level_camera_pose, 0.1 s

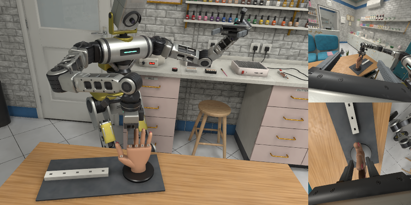R -59 477 667, 0 100 0, -15 0 99, 36. L 328 153 1034, -64 7 -76, -76 7 65, 110. Base. Camera 651, 3 45 89, 100 -6 0
R485619417500600500485500599036 L582538509436507424424507565110 B500500500

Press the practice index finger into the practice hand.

R485611417500600500485500599036
